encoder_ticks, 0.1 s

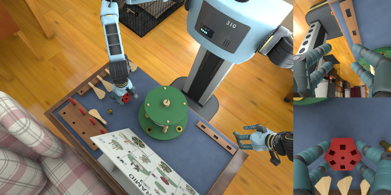R joints 92 40 -109 96 -90 73 -125, 488 -171 57, 0 0 -100, 100 0 0, 37, tips 19 -25 130, 19 28 131, -19 29 131, -19 -26 131. L joints 103 99 -106 123 -68 87 2, 314 323 148, -16 -41 -90, 93 -35 0, 33, tips 19 24 131, 19 -25 131, -19 -25 131, -19 24 131. Torso joints 681. Base. Camera 727 169 884, -34 -28 -90, -68 73 3
3097,2507,811,3138,1020,2873,630,37,19,-25,130,19,28,131,-19,29,131,-19,-26,131,3216,3174,842,3445,1278,3036,2073,33,19,24,131,19,-25,131,-19,-25,131,-19,24,131,681,0,0,2048

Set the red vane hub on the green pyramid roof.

3153,2494,852,3173,1067,2944,669,23,19,-2,120,19,-10,113,-19,-10,114,-19,11,113,3216,3174,842,3445,1278,3036,2073,34,19,24,131,19,-26,131,-19,-25,131,-19,25,131,681,0,0,2048
